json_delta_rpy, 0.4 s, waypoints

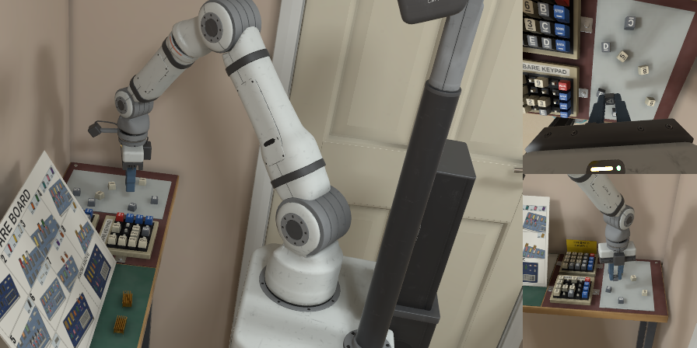R 497 -295 60, 0 0 -100, 33 -94 1, 17. Base. Camera 120 1109 977, 4 -86 -51, -98 -12 13

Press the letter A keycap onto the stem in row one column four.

{"arm": {"position": {"x": -3.0, "y": 47.1, "z": 0.4}, "rotation": {"roll": 0.3, "pitch": 0.2, "yaw": -42.1}, "grip": 0.00}, "base": {"forward": 0.5, "left": 0.0, "turn_left": 0.0}}
